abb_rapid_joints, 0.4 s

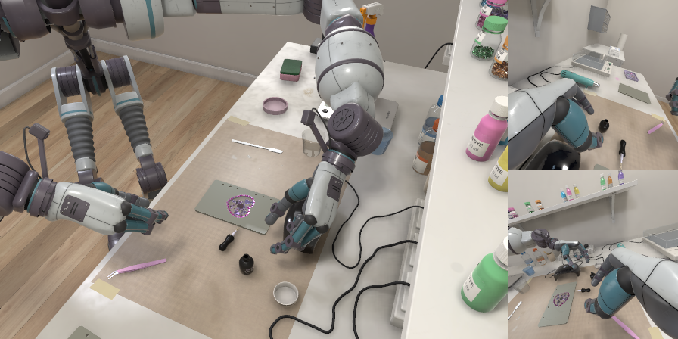R joints 81 28 -37 111 -107 66 -139, 696 88 137, -30 67 -68, 87 48 8, 18, tips 21 31 153, 23 85 155, 8 54 93. L joints -48 113 71 92 139 -37 -2, 796 305 87, -18 -67 -72, -97 24 1, 29, tips 22 -24 153, 22 -92 155, 9 -54 93. Torso joints 277. Camera 1212 105 700, -67 25 -69, 35 94 0
T_ROB_R: MoveAbsJ [80.7,27.7,-37.3,111.2,-107.5,65.6,-138.9], vmax, fine, tool0;
T_ROB_R: g_MoveTo 18.3;
T_ROB_R: Set_thumb [21.4,31.0,153.1];
T_ROB_R: Set_index [22.7,84.8,155.0];
T_ROB_R: Set_middle [8.3,54.5,93.4];
T_ROB_L: MoveAbsJ [-47.6,113.0,71.2,91.7,138.5,-37.1,-2.2], vmax, fine, tool0;
T_ROB_L: g_MoveTo 29.4;
T_ROB_L: Set_thumb [21.5,-23.6,153.0];
T_ROB_L: Set_index [21.7,-92.3,154.8];
T_ROB_L: Set_middle [8.7,-54.5,92.7];
Set_torso [276.6];

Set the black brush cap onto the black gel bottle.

T_ROB_R: MoveAbsJ [81.9,23.3,-40.9,101.3,-103.2,65.7,-147.5], vmax, fine, tool0;
T_ROB_R: g_MoveTo 18.5;
T_ROB_R: Set_thumb [21.2,30.8,153.3];
T_ROB_R: Set_index [22.2,85.4,155.2];
T_ROB_R: Set_middle [8.2,54.4,93.5];
T_ROB_L: MoveAbsJ [-49.8,113.7,73.2,89.5,142.1,-38.5,-6.2], vmax, fine, tool0;
T_ROB_L: g_MoveTo 29.5;
T_ROB_L: Set_thumb [21.6,-23.9,153.0];
T_ROB_L: Set_index [21.6,-92.4,154.8];
T_ROB_L: Set_middle [8.2,-54.5,92.8];
